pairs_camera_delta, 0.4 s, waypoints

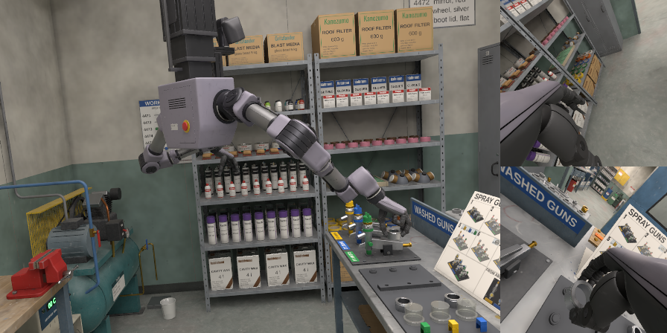R 493 227 1394, 8 99 12, 100 -8 -1, 38, tips 15 20 124, 23 73 125, 5 72 125, -12 43 56, -28 40 51. L -115 30 2169, 8 99 13, -76 14 -64, 96, tips 15 12 123, 26 -105 124, 5 -106 125, -16 -106 122, -40 -102 103. Base. Camera 583, -8 -99 -13

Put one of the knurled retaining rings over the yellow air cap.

R: position x=-10 y=-84 z=+125 rotation rx=-1.7 ry=-25.9 rz=-3.3 grip=-14 thumb thumb_x=+3 thumb_y=+28 thumb_z=-8 index index_x=-1 index_y=-15 index_z=-4 middle middle_x=+0 middle_y=-15 middle_z=-5 ring ring_x=+0 ring_y=+0 ring_z=+0 little little_x=+0 little_y=+0 little_z=+0 | L: position x=+0 y=+0 z=+0 | base forward=+0 left=+0 turn_left=+0.0
